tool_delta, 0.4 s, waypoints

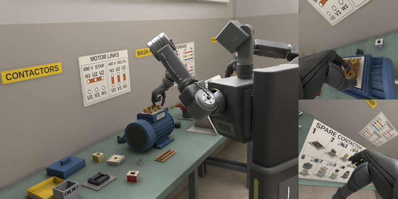R 441 298 1612, 0 100 0, -50 0 87, 81, tips 13 -10 103, 18 89 104, 3 90 105, -11 90 102, -24 88 86. L 24 397 1520, -1 100 0, 99 1 12, 13, tips 13 -22 104, 13 -58 105, 5 -36 62, -8 -34 55, -18 -33 50. Base. Camera 599, -2 23 97, 100 7 0

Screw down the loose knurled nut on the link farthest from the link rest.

R501500500500500500500 L500500500500500513489t499493500i500507500m500499500r500500499l500500499 B500501500
